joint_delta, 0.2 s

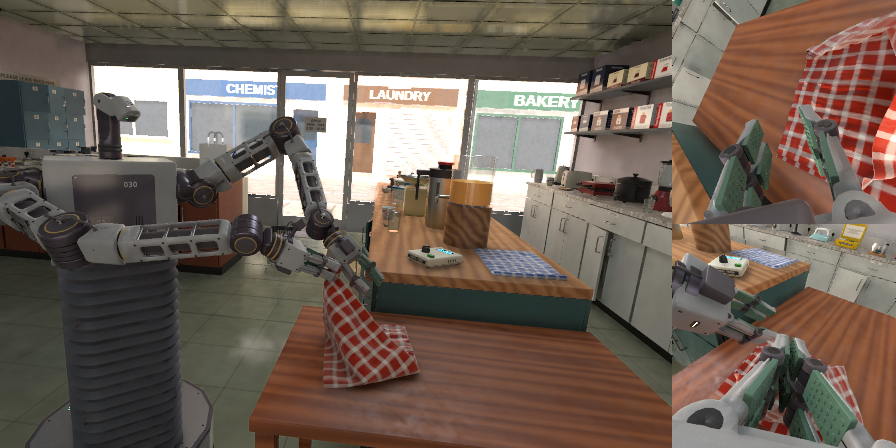R joints 76 -17 -72 47 -89 36 -21, 630 418 968, 20 88 -43, 95 -27 -13, 3. L joints -16 128 -15 113 27 -27 82, 616 566 903, 76 28 -59, 2 -91 -40, 44. Torso joints 228. Camera 1437 -129 1295, -80 56 -21, 56 83 5

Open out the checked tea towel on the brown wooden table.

R500500500500500500499497 L445586508458636550527500
